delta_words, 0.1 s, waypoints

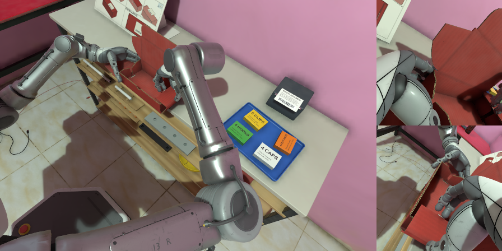R -19 540 467, 0 100 0, -74 0 67, 52, tips 13 19 133, 25 89 134, 7 85 135, -11 45 67. L -160 572 600, 71 27 -65, -66 -5 -75, 104, tips 8 15 131, 25 -116 133, 6 -115 134, -11 -111 131. Base. Camera 1372, 7 84 53, 100 -9 0

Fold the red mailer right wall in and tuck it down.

R left 1 up 1 tipaway 0 close 4t500500501i501496501m500498501r500499503 L near 1 ccw 1 close 4t500496501i500502501m500500500r500501500 B500500500
